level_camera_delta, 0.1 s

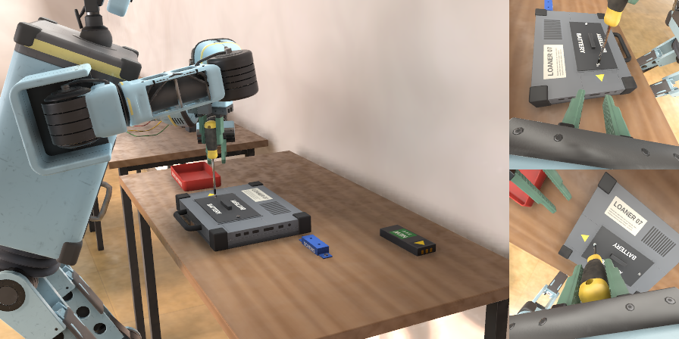R -130 375 1604, -1 100 4, 94 2 -35, 33. L -132 465 1733, 2 64 -76, -100 0 -3, 30. Base. Camera 584, -1 28 96, 100 5 0

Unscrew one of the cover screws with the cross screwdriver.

R501499500499558500467 B500500500
